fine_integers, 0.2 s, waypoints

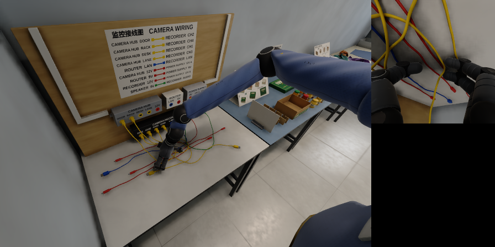R 763 -116 15, 25 24 -94, -69 72 0, 43, tips 0 -33 158, 15 32 160, -15 32 160. Base. Camera 288 185 822, 51 -53 -68, -68 -73 6
76321,-11624,1477,-10433,26013,1877,4270,0,-3318,15848,1517,3199,16028,-1517,3204,16017,0,0,0

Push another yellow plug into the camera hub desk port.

76559,-9347,1458,-14618,25425,1661,4399,0,-3386,15844,1517,3278,16018,-1517,3301,16005,11,-3,0
